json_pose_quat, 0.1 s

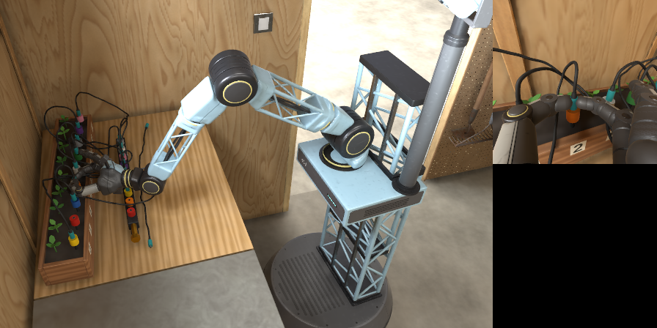R 947 -220 1027, 89 -45 -12, -45 -89 0, 5, tips 0 -16 158, 30 103 172, 0 12 160, -30 103 172. Base. Camera 823 1014 2073, -28 -70 -66, -93 36 2
{"arm": {"position": [0.947, -0.220, 1.027], "rotation": [0.153, 0.727, -0.176, 0.646], "gripper": 0.005, "thumb": [0.000, -0.016, 0.158], "index": [0.030, 0.103, 0.172], "middle": [0.000, 0.012, 0.160], "ring": [-0.030, 0.103, 0.172]}, "base": [0.000, 0.000, 0.000]}

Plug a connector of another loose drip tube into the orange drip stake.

{"arm": {"position": [0.947, -0.221, 1.029], "rotation": [0.153, 0.726, -0.176, 0.647], "gripper": 0.018, "thumb": [0.000, -0.023, 0.158], "index": [0.030, 0.121, 0.160], "middle": [0.000, 0.021, 0.160], "ring": [-0.030, 0.125, 0.157]}}
